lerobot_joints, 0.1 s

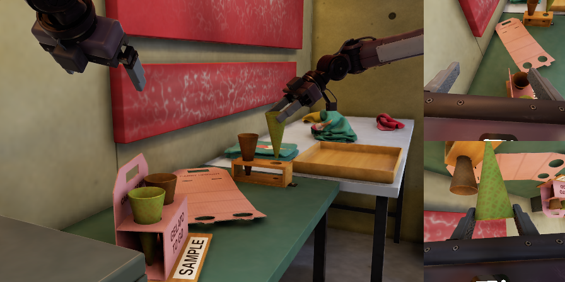R joints -14 19 8 94 -57 -16 4, 450 -179 192, 52 61 -60, -77 63 -3, 58. L joints 33 84 -65 88 -21 42 -150, 482 367 321, 42 -73 -54, -91 -36 -23, 110. Torso joints 931. Base. Camera -16 790 334, 56 -80 -19, -82 -57 -1
{"right_j1.pos": -14.5, "right_j2.pos": 19.1, "right_j3.pos": 7.7, "right_j4.pos": 94.4, "right_j5.pos": -56.5, "right_j6.pos": -15.5, "right_j7.pos": 3.6, "right_grip.pos": 52, "left_j1.pos": 32.8, "left_j2.pos": 84.1, "left_j3.pos": -64.7, "left_j4.pos": 88.3, "left_j5.pos": -20.7, "left_j6.pos": 42.5, "left_j7.pos": -149.9, "left_grip.pos": 100, "t1.pos": 931.0, "forward.pos": 0.0, "left.pos": 0.0, "turn_left.pos": 0.0}

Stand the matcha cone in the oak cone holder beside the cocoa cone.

{"right_j1.pos": -14.8, "right_j2.pos": 18.6, "right_j3.pos": 9.3, "right_j4.pos": 93.2, "right_j5.pos": -56.8, "right_j6.pos": -13.4, "right_j7.pos": 4.1, "right_grip.pos": 51, "left_j1.pos": 32.8, "left_j2.pos": 84.1, "left_j3.pos": -64.8, "left_j4.pos": 88.2, "left_j5.pos": -20.8, "left_j6.pos": 42.5, "left_j7.pos": -150.0, "left_grip.pos": 100, "t1.pos": 931.3, "forward.pos": 0.0, "left.pos": 0.0, "turn_left.pos": 0.0}
